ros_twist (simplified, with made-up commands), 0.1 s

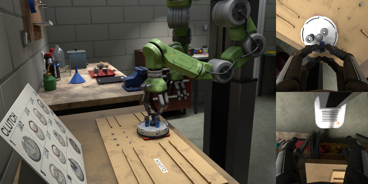R 150 -121 56, 0 0 -100, 0 100 0, 126, tips 18 -74 147, 18 74 147, -18 74 147, -18 -74 147. L 410 156 92, 0 0 -100, 48 -87 0, 16, tips 20 16 146, 18 -16 146, -18 -7 144, -18 7 144. Base. Camera 819 993 430, -36 -90 -26, -92 38 -4

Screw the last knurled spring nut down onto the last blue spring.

right_twist: {linear: {x: -0.004, y: -0.002, z: 0.000}, angular: {x: 0.00, y: 0.00, z: 0.00}}
right_gripper: {position: 0.126}
right_thumb: {thumb_x: 0.000, thumb_y: 0.000, thumb_z: 0.000}
right_index: {index_x: 0.000, index_y: 0.000, index_z: 0.000}
right_middle: {middle_x: 0.000, middle_y: 0.000, middle_z: 0.000}
right_ring: {ring_x: 0.000, ring_y: 0.000, ring_z: 0.000}
left_twist: {linear: {x: -0.004, y: -0.001, z: 0.002}, angular: {x: 0.00, y: 0.00, z: 0.00}}
left_gripper: {position: 0.019}
left_thumb: {thumb_x: 0.000, thumb_y: 0.012, thumb_z: 0.001}
left_index: {index_x: 0.000, index_y: -0.010, index_z: 0.002}
left_middle: {middle_x: 0.000, middle_y: -0.024, middle_z: 0.002}
left_ring: {ring_x: 0.000, ring_y: 0.023, ring_z: 0.002}
cmd_vel: {linear: {x: 0.000, y: 0.000}, angular: {z: 0.00}}
